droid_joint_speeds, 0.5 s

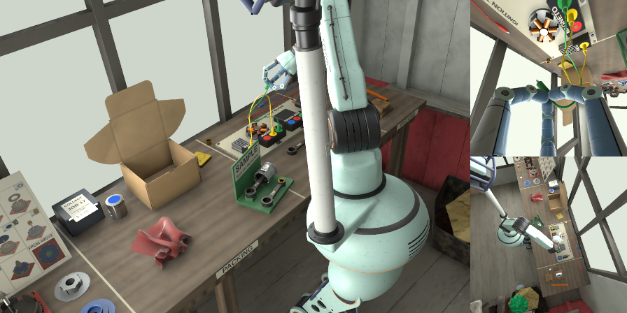R joints 44 29 101 -122 -65 -12, 472 -215 231, 47 54 -70, -47 82 32, 2, tips 0 -9 130, 10 3 132, -8 3 133. Torso joints 300. Base. Camera -510 840 947, 62 -53 -58, -70 -70 -11

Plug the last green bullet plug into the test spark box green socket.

[0.29, 0.06, 0.14, 0.40, 0.28, 0.89, 1.00, 0.000, 0.000, 0.000, 0.000, 0.000, 0.000, 0.000, 0.000, 0.000, 0.000, 0.000, 0.000, 0.000]
